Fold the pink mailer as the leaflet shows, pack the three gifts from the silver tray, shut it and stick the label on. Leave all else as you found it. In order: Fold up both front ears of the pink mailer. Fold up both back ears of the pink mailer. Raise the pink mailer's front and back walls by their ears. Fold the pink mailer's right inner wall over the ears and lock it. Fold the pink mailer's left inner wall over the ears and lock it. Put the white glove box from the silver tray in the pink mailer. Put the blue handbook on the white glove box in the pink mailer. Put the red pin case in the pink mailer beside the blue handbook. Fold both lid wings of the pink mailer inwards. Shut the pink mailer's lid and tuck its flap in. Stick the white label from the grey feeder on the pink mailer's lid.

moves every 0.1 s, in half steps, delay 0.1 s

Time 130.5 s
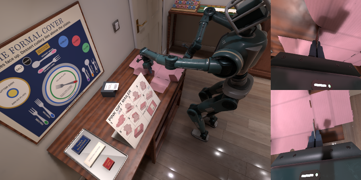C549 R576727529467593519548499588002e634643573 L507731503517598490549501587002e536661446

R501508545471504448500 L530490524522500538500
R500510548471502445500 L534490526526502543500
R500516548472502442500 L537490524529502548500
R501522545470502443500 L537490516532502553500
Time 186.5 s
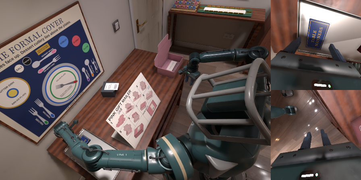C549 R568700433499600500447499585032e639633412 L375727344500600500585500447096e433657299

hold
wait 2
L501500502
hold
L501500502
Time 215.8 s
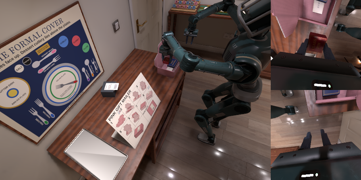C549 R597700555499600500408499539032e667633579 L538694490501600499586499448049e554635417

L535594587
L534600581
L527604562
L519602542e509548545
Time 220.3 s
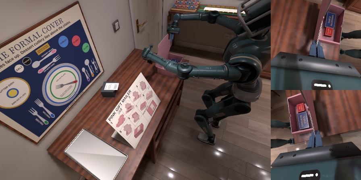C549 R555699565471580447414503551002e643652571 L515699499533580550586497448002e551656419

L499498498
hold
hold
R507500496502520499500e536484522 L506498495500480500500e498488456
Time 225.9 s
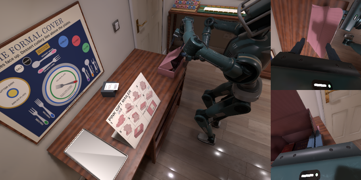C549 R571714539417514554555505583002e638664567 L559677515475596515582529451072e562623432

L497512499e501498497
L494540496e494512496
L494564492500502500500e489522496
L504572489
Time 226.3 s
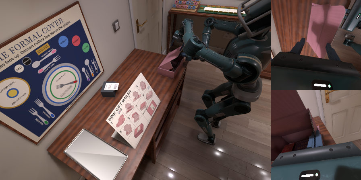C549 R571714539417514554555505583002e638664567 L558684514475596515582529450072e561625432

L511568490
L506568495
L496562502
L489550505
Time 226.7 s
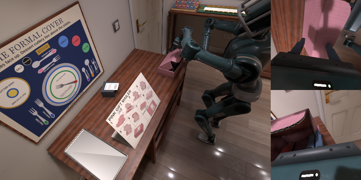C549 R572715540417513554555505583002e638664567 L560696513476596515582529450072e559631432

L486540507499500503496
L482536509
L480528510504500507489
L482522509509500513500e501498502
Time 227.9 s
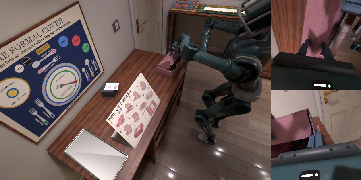C549 R571715540418514556557503582002e638664567 L555704516468593519579537451044e558634434

hold
L498510501499500498500
L498508501
hold
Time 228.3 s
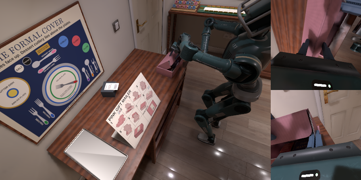C549 R571715540418514556557503582002e638664567 L554704516468593519579537451044e558634434

R502500495496496502513 L498508501500500500492
R501500497 L490508507503506505500
R500500500496498500509e512504510 L480506514507514510500
R515496490496498493500e521512514 L480506514506514508490
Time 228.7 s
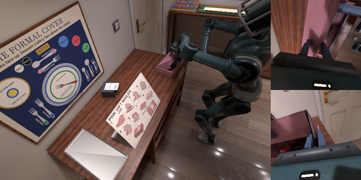C549 R571715541418514556557504582016e639664568 L553705517466591523575541448037e558634434

R539494480497500481512e527516518 L488506508504506504500
R552492492503500474500 L496506502501500502509
R534494501502500481500
R511498504501500493500
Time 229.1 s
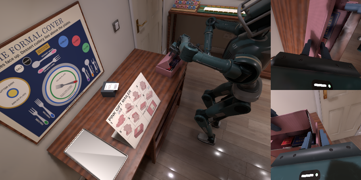C549 R580713538421525555556496583028e644665572 L552705518465590525573543447038e558635433

hold
R500500500 L500500500500500500497
hold
hold
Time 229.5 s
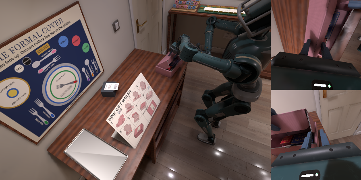C549 R580713538421526555556496583028e644664572 L552705518465590525573543447036e558635433

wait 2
R524496508504498487500 L498504501
R549488518512496471500 L499508503
R563482540528490461500 L502516499506498508500
R559478560541484457500e586462546 L506524495514498518503
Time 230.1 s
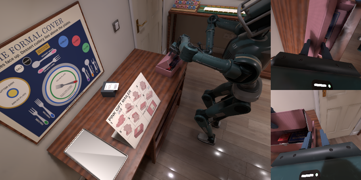C549 R587711541423532555553484583028e650658576 L552705518464590526572544447036e558635433

R548476568551480459500e606482545 L510530493518500522500
R537476569559478461500e608496537 L510532493519500524504
R525476568562476464500e606498527 L510532493515500521500
R516476571562476467500e608502519 L510530493509500513508
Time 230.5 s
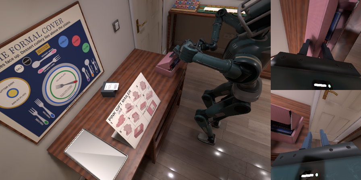C549 R596706555424533557530440575028e673656584 L554711516450579536564562454041e557637433

R489476575554480473500e589508511 L511528490487500484500
R459480579547482478500e561510505 L513528487464498451509
R428480584538484483500 L516522487453498434500
R407482587533486486500 L521518487454500431504
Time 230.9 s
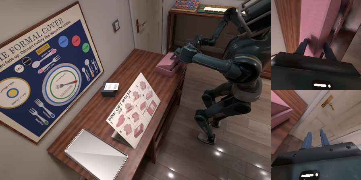C549 R592701571421526556507413549028e686656585 L556716514464590524573543447059e557638434

R398482586529488487500 L521520489461502441500
R398482586529488490500e448478495 L518522491470502455500
R399480585527488491500e437478491 L512524494477500467500
R398480583527488491500 L509522495483500475500
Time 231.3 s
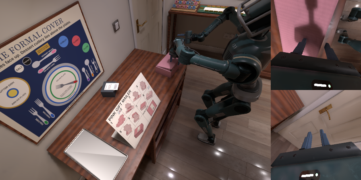C549 R571698589418520554496405529028e676652584 L560719512500600500581500441063e558647440

R407482574524490490500 L505516497
R427488559521492492500 L503506496
R458490532 L501478493
R485498510504498498500 L499452485
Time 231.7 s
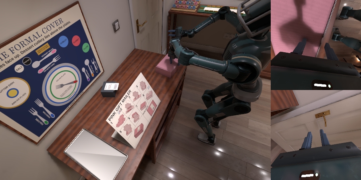C549 R554694604416516552489401513028e667652582 L560721511508599494580490441063e558648441

L494424467e492454462
Re495494498 L490412445498496501460e489444443
L489416434498486501460e489448429
L492428432500476500460e490458427
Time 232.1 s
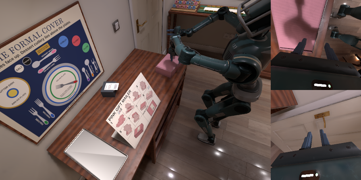C549 R553694604416517551488402513028e666651582 L559705503508600494582490443057e556638430

L498450443499456503468e494466436
L502466454499440503500e500468446
L503480462497428504500
L504482464498424505500
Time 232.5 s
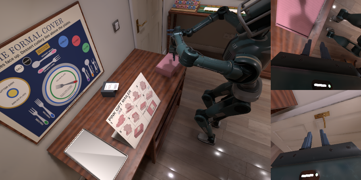C549 R553694604416517551488402513028e666651582 L559696492508600497596492475021e555631418

L505482466498424505500
L505482466500424504500e509474460
L505482466500422504500e511470461
L504482464498424505500e512472462
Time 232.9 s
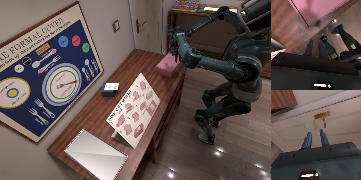C549 R553694604416517551488402513028e666651582 L560692484505600500595495530020e557626409

L505482466498424505500e511476465
L505484466499426503500e512478467
L505484470499434503500e512478471
L503488476499446503500e512482478
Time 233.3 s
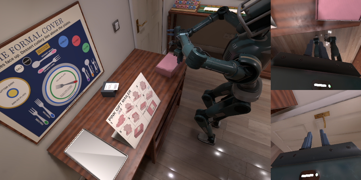C549 R553694604416517551488402513028e666651582 L561688477502600500567499574020e560621402

L502492486499468503500
L500498496
hold
hold
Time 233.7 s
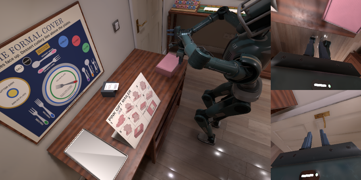C549 R553694604416517551488402513028e666651582 L561687475500600500551500586020e561619400

hold
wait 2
L501500502
hold
hold
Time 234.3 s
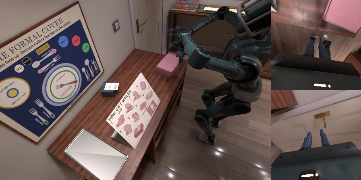C549 R553694604416517551488402513028e666651582 L561687475500600500551500586020e561619401

hold
B501501503
B503502511
B506505523
R497500499 B509507536
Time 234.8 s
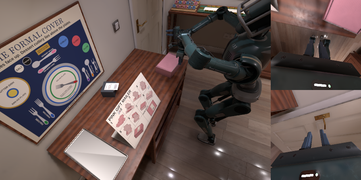C549 R547694600414517548488402512028e660651582 L559687472500600500549500587020e561619397

B513510548
B515512558
B517514566
B519516572
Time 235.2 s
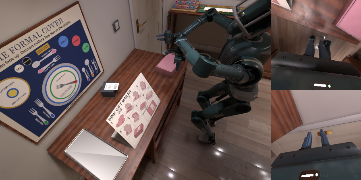C549 R517694577407517534486402510028e632651577 L550687452500600500534500594020e563619379

B520517577
B520517580
B520517580
B520517578
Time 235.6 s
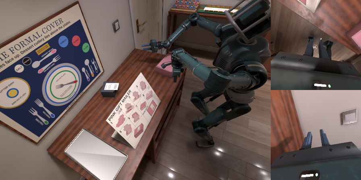C549 R481694537402517512484402507028e593651563 L542687423500600500511500599020e572620355

B519516574
B518515569
B516513562
B513511552
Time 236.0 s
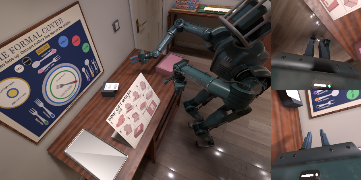C549 R458694495402517492483402503028e563651544 L541687396500600500491500600020e584620335

B510508541
B507506528
B505503516
hold
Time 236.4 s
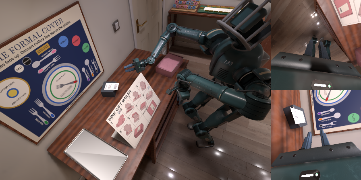C549 R451694475403517483483402502028e550651533 L542687384500600500482500598020e591620328

hold
hold
hold
hold
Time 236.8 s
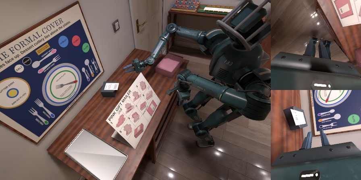C549 R451694475403517483483402502028e550651533 L542687384500600500482500598020e590619328

hold
hold
R493528480500500500497
R486558457500500500497
R477588436
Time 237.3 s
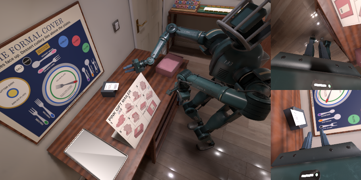C549 R450698473403517483483402502025e547655529 L542687384500600500482500598020e590619328

R470596430e461564412
R471592437e469564412
R473572452e480556425
R484542475
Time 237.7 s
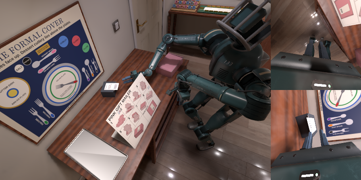C549 R444717460403517483483402502025e541667512 L542687384500600500482500598020e590619328

R494514492
hold
R500500500
R496500499
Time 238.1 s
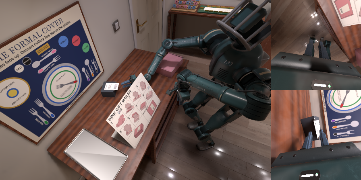C549 R443720458403517483483402502025e541669510 L542687384500600500482500598020e590619328

R484502500
R469504500500500500497
R463506501
R462504503500500500493
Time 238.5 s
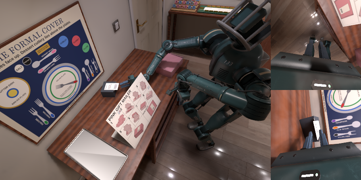C549 R437721458403517483483402502022e541671506 L542687384500600500482500598020e590620328

R468502502
R477500502500500500485
R489500503
R496500501
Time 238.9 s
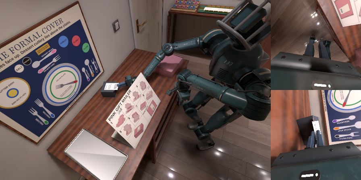C549 R432721458403517483483401502001e540674502 L542687384500600500482500598020e590620328

hold
R500500500
R506482501
R515458506
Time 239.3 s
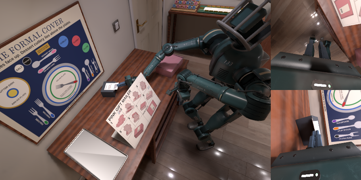C549 R432720458403517483483401502000e540673503 L542687384500600500482500598020e590620328

R529432518e499434553
R537414532
R548416554
R558424571
